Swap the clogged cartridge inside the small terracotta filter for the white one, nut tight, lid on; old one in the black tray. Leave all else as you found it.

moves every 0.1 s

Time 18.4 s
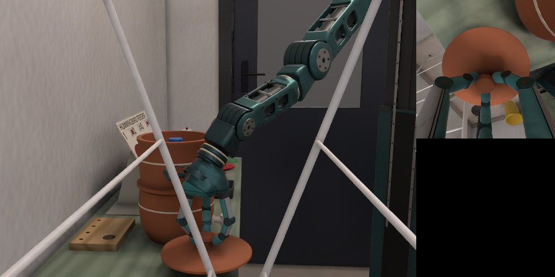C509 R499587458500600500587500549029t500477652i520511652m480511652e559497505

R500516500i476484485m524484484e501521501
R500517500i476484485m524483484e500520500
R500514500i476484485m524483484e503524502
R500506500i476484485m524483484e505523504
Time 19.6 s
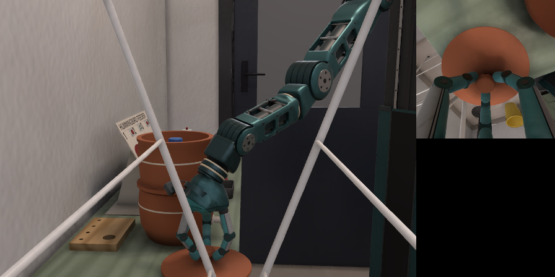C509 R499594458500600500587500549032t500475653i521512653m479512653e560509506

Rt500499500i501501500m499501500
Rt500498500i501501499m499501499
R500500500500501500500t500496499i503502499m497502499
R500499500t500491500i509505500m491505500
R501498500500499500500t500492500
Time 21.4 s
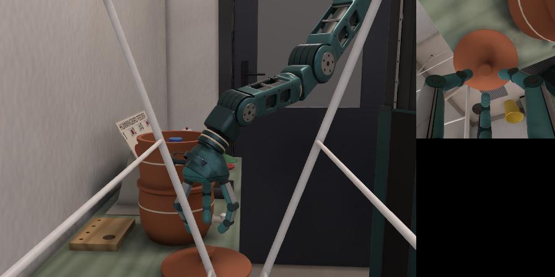C509 R499578457500600500587500549053t500465653i530518652m470518652e561498507

R500478500e499479500
R500480500e499477499
R500485500e496473497
Re496482497
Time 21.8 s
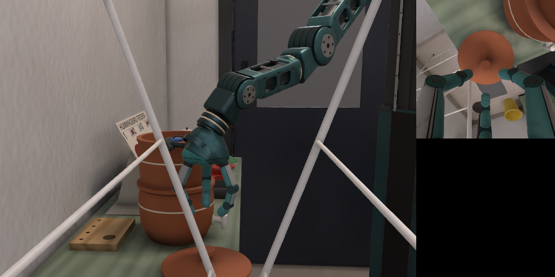C509 R499570457500600500587500549053t500465653i530518652m470518652e561488506

hold
R500500500
hold
hold
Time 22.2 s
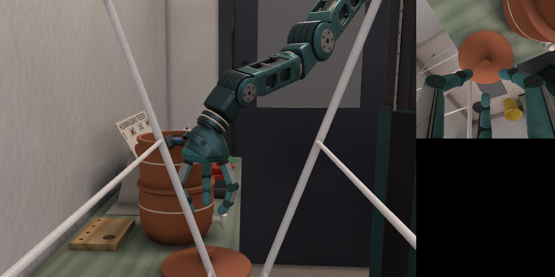C509 R499569457500600500587500549053t500465653i530518652m470518652e561487506

R499486504500504500500
R498470508500510500500
R498458513500516500500
R496451516500522499500
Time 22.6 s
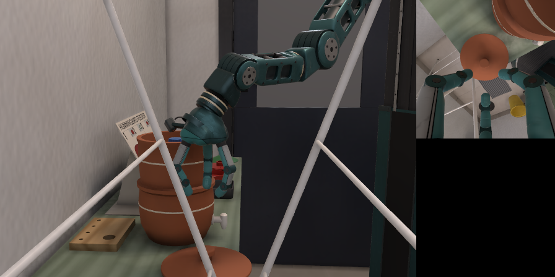C509 R498558460499600499593501537053t500465653i530518652m470518652e565492510

R493449520501528499500
R491451523501531499500
R489454527501533500500
R486456530501534500500
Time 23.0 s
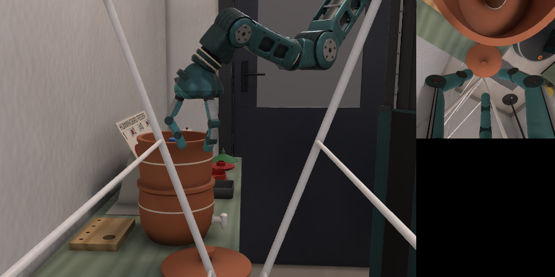C509 R495537470500600499600500492053t500465653i530518652m470518652e563491511

R484461534501534499500
R483468539501535499500
R481477545501534499500
R480488548501533499500
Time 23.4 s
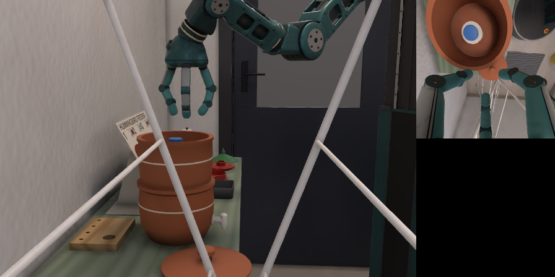C509 R488523487500600499583500444053t500465653i530518652m470518652e555485512

R480503548501530500500
R483516543501525500500
R490522528501516500500
R496522513501508500500
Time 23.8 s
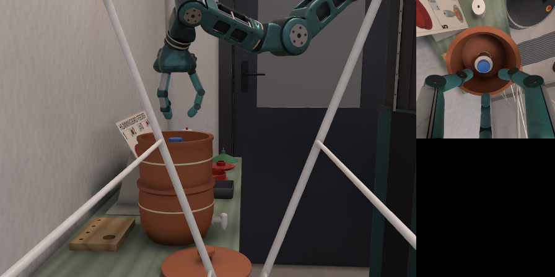C509 R481528504500600500557500418053t500465653i530518652m470518652e549483518

R499514504500503500500
R500504500
hold
hold
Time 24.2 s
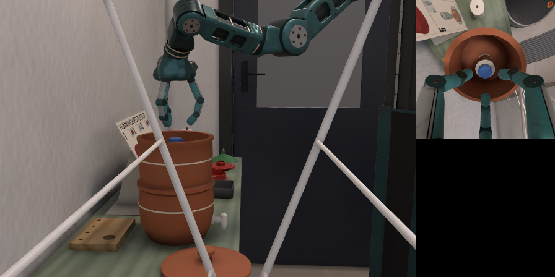C509 R481532505500600500555500416053t500465653i530518652m470518652e549483519

R500505501500510501500t500503500i498499500m502499500
R500511500499520502500t500505500i496498500m504498500
R500513500498525502500t500505500i496498500
R500513500498526503500t500502499i497499499
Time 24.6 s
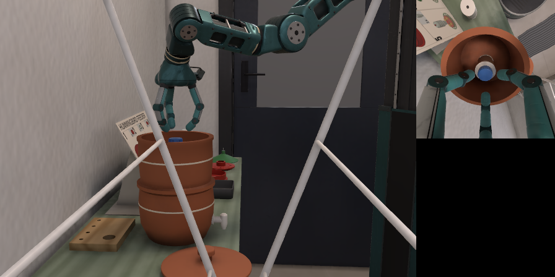C509 R481536505498600498533499406046t500469653i528516652m472516652e547481518

R501514500498527503500t500508497i489494496m511494496
R501514500498526502500t500502500i498499500m502499500
R500512501498524502500t500506499i493496498m508496498
R500510500499521502500t500497502i504502502m496502502
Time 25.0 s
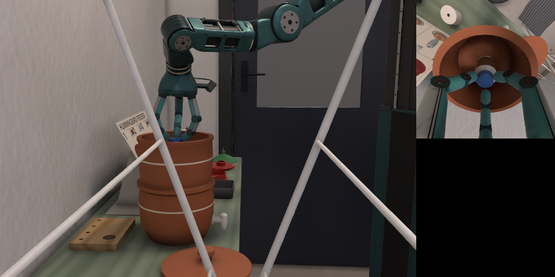C509 R481542505493600497495497400035t500474651i522513651m478513651e543475517

R501506500499513501500t500497501
hold
hold
hold
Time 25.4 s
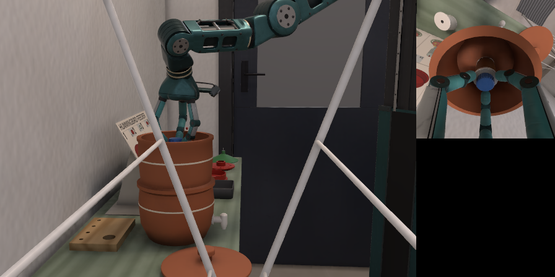C509 R481543505492600497483496402041t500471652i525514652m475514652e541472517

R499500500t500503500i498499500m502499500
R499500499500499500500t500505500i496498500m504498500
Rt500505500
R500500500500499500500t500505500i496498500m504498500
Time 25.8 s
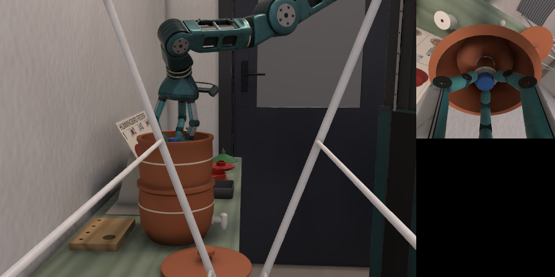C509 R481543505492600497484496401034t500475652i522513652m478513652e541471517

Rt500502500i496498500m504498500
R500500500500499500500t500499500i496498500m504498500
Rt500499500i499499500m500500499
R500500500501499499500t500510496i490494495m511494495
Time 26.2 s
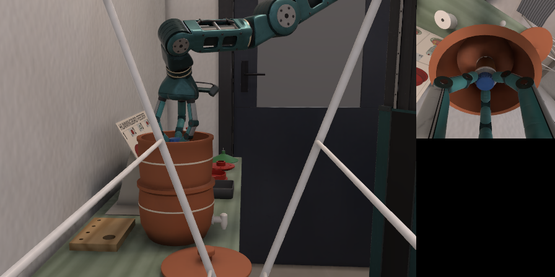C509 R481543505492600497485496401031t500475653i520511653m479512653e541472517

Rt500519492i479488488m522488488
R500500500500496499500t500525488i472484481m530483481
R499500499502479497500t500521490i475486485m526485484
R499499499503460495500t500516493i481489490m521488489
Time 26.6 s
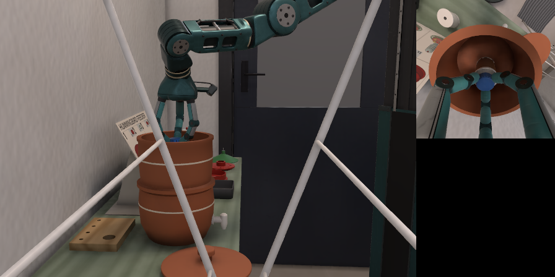C509 R481543505495600498499498400026t500478652i518510651m481511652e542472516

R499499499503451496500t500517492i480489488m522488488
R500500499502450498500t500520491i477487486m524486486
R500500499501450499500t500522489i474485483m527485483
R500500500500450500500t500523488i473485482m528484482
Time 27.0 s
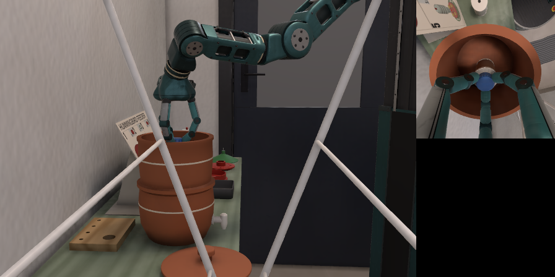C509 R480543505500600500560500420027t500478652i518511652m481511652e551487521

R500500500500450500500
R501499500500450500500m527485483
R501499500500450500500
R501499500500454500500
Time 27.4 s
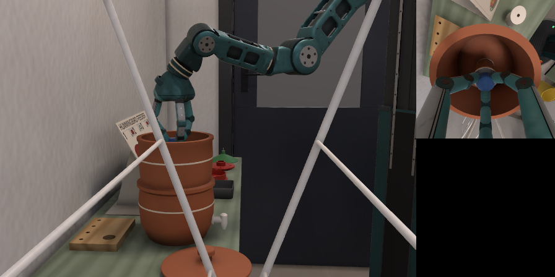C509 R480543505501600500600499493026t500478652i518511652m481511651e558495528

R500499500500471501500
hold
hold
hold
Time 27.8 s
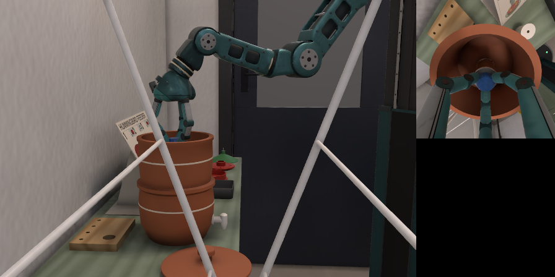C509 R480543505500600500598500518026t500478652i518511652m481511651e559497530

Rt500512495i485492493m515492493
Rt500499500i499500500m501500500
Ri501500500m499500500
R501500499500504500500t500499500i501501500m499501500
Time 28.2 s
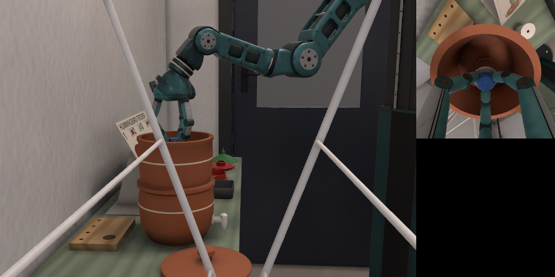C509 R480543505500600500599500517030t500476652i520512653m480512652e559497530

R501501500500524499500t500499499i501501499
R501501500500546499500t500498499i501501499m498501499
R500500500500555500500t500495500i504502500m496502500
R500499499501556501500t500495500
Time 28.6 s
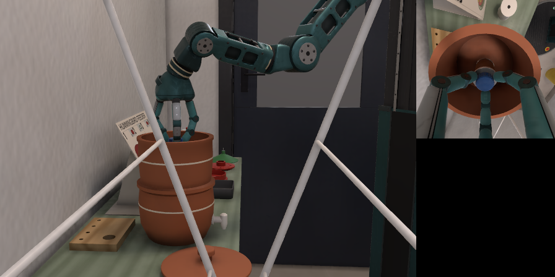C509 R481543505501600499588499453037t500472652i523513652m477513652e557493525

R500500499501556500500m497502501
R499500500500557500500t500499500i502501500
R499499500499557502500
R500499500498556505500
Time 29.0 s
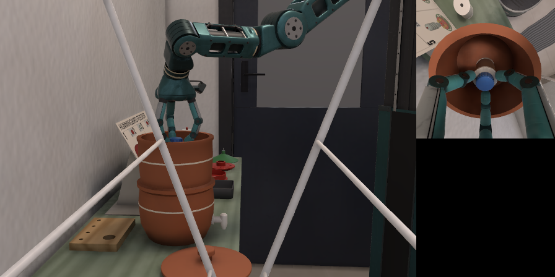C509 R480543505498600499522499402041t500470652i525514652m475514652e546479518

R501499501495556506500
R502498502493556507500
R502497501492556506500
R501498501490556504500
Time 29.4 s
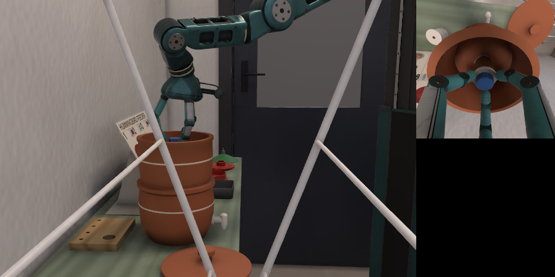C509 R481543505485599495442487420041t500470652i525515652m475514652e539469518

R500498501489556502500
R499499501489556500500
R499499500490555497500
R499500500490555495500
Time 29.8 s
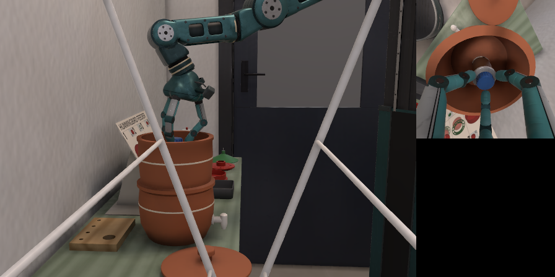C509 R481542505483598496402482492041t500470652i525515652m475514652e535466524

R499501500491556494500
R498502500493556492500
R498502500495556491500
R497501499497557491500
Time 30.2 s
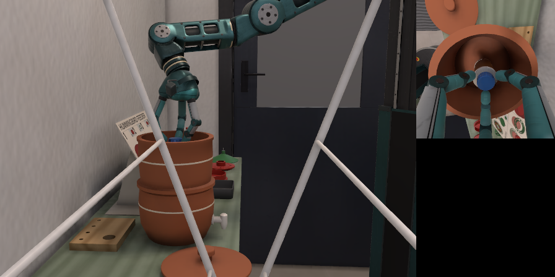C509 R481543505493600499429495570041t500470652i525515652m475514652e535469531

R498502500498557492500
R499501500499556495500
R500501500500556497500
R501500500500557499500
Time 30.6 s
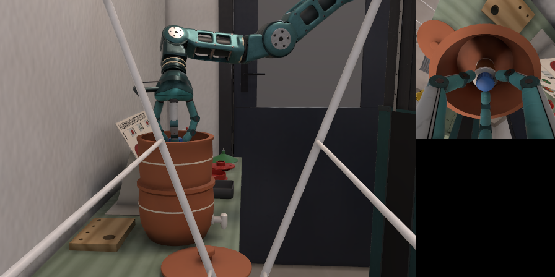C509 R480543505501600501507499600041t500470652i525515652m475514652e544484535

R501500500500557501500
R501500500500556501500
R501500499500556501500
R500500499500552501500
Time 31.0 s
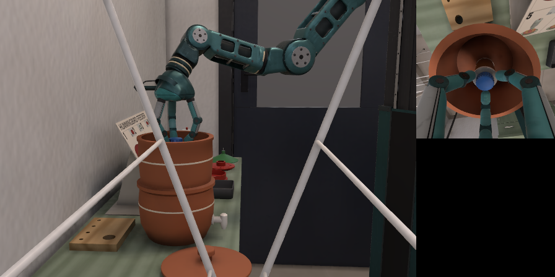C509 R481543505501600500579499561041t500470652i525515652m475514652e556495534

R500500499500533501500
hold
R500501500
hold
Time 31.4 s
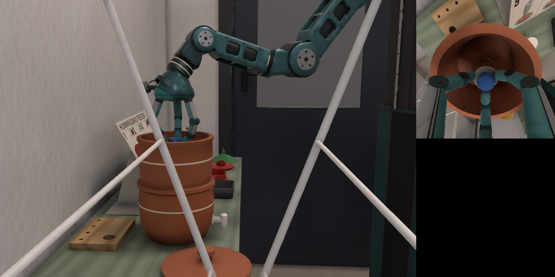C509 R480543505500600500589500545041t500470652i525515652m475514652e558496532

Rt500502500i498499500m502499500
Rt500504500i496498500m504498500
hold
Rt500504500i496498500m504498500
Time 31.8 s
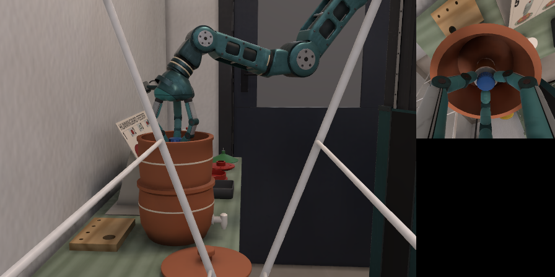C509 R480543505500600500589500545034t500474652i522513652m478512652e558496532

Rt500504500i496498500m504498500
R500500500500499500500t500504500i496498500m504498500
Rt500504500i501500500m501499500
Rt500502499i496497498m504498498
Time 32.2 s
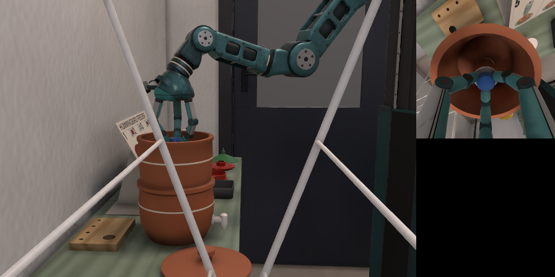C509 R480543505500600500589500546030t500477653i521512653m480511653e558496532

R500500500500495500500t500507497i489494495m511494495
R501500501500476500500t500511494i483490491m516491491
R501500501500455499500t500512495m516491492
R500500501500445499500
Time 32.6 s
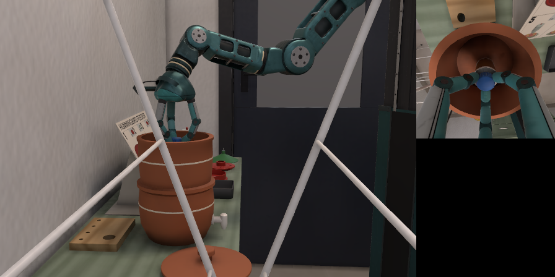C509 R481544505501600501559499580027t500478652i519511652m482510652e556495534

R500499501500443500500
R500499500499444500500
R499499500499443500500
R500499500500443502500
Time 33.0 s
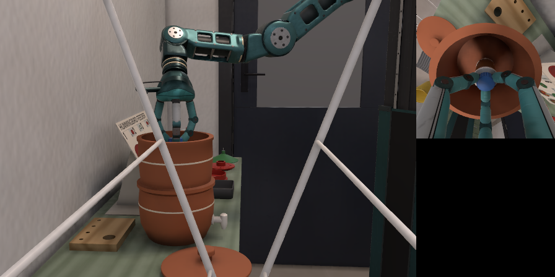C509 R481544505499600501489499599027t500478652i519511652m482510652e543483535

R500499500500444505500
R501499500501444507500
R501499500502443509500
R501499500503443509500
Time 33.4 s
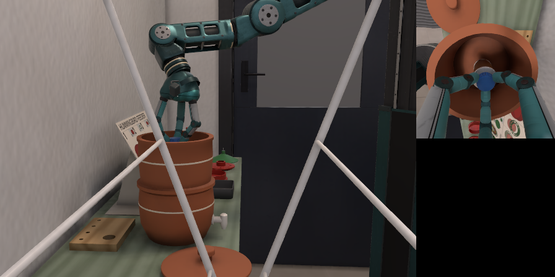C509 R481543506488599496413491548027t500478651i520511652m482510652e535470531

R501499499505444509500
R501499499508444508500
R501499499510444506500
R500499499511444504500
